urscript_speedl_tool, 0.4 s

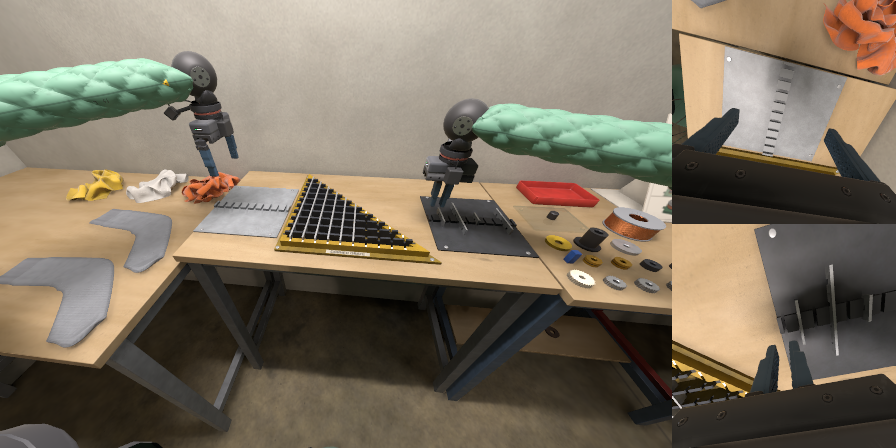R 282 342 520, -1 100 0, 99 1 -11, 15. L -318 267 607, 0 100 0, 10 0 99, 110. Base. Head 6 39. Camera 414, 0 63 78, 100 0 0

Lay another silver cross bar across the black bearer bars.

speedl(in_tool([0.031, 0.159, 0.054, 0.00, 0.01, 0.00]), a=5) # right
rq_move(220) # right
speedl(in_tool([-0.001, 0.000, 0.000, 0.00, 0.00, 0.00]), a=5) # left
rq_move(0) # left
set_base([0.000, 0.000, 0.000])
set_head([0.00, 0.00])
